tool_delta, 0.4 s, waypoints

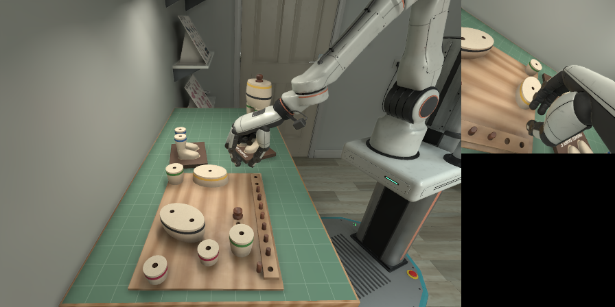R 49 398 645, -10 99 8, -97 -12 21, 21, tips 22 45 176, 34 87 177, 9 87 177, -14 57 94, -30 56 84. Base. Camera 492, 0 50 87, 100 -1 0

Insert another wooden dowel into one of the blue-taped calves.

R546443497505508492501t500500501i500501500m500501500r500500500l500500501 B500500500
